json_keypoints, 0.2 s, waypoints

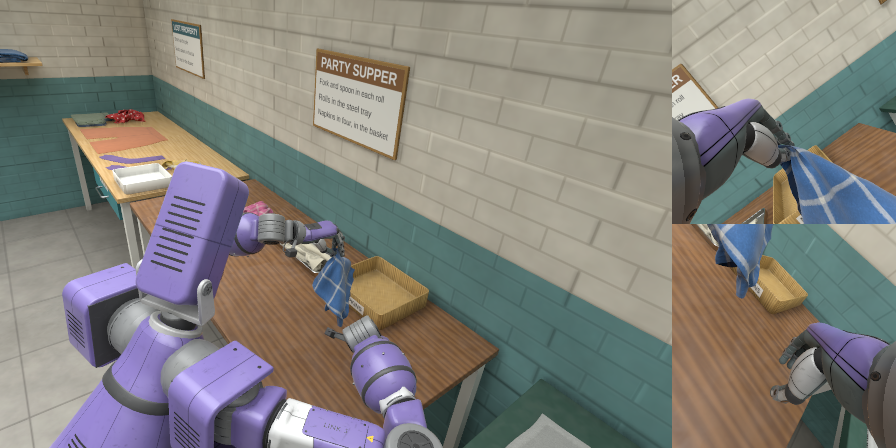R 482 -237 109, 0 0 -100, 99 12 0, 38, tips 15 21 124, 21 73 125, 4 74 125, -12 74 121. L 600 -30 318, 50 -23 -84, -76 35 -55, 0, tips 14 -41 124, 23 -53 126, 4 -52 126, -13 -47 121. Base. Camera -230 -598 937, 72 51 -46, 60 -79 7
{"right": {"points": [481.7, -237.3, 229.4, 453.2, -240.6, 109.4, 510.6, -233.6, 109.5], "thumb": [15.1, 20.6, 124.1], "index": [20.7, 73.4, 125.5], "middle": [3.9, 73.6, 125.0], "ring": [-12.2, 73.6, 121.5]}, "left": {"points": [540.2, -2.4, 418.5, 592.3, -26.8, 312.6, 607.4, -33.9, 323.6], "thumb": [14.4, -40.7, 123.9], "index": [23.5, -52.7, 126.1], "middle": [4.0, -52.3, 126.3], "ring": [-12.9, -46.6, 121.2]}, "base": [0.0, 0.0, 0.000]}

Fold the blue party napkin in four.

{"right": {"points": [479.1, -244.8, 231.5, 450.5, -248.2, 111.5, 508.0, -241.2, 111.5], "thumb": [15.2, 20.5, 124.1], "index": [20.7, 73.5, 125.5], "middle": [3.9, 73.6, 124.9], "ring": [-12.2, 73.7, 121.4]}, "left": {"points": [531.7, -4.9, 397.8, 578.6, -27.0, 289.1, 594.3, -34.3, 299.2], "thumb": [17.7, -60.7, 114.9], "index": [20.1, -38.5, 120.0], "middle": [4.6, -44.3, 122.3], "ring": [-12.9, -46.5, 121.2]}}
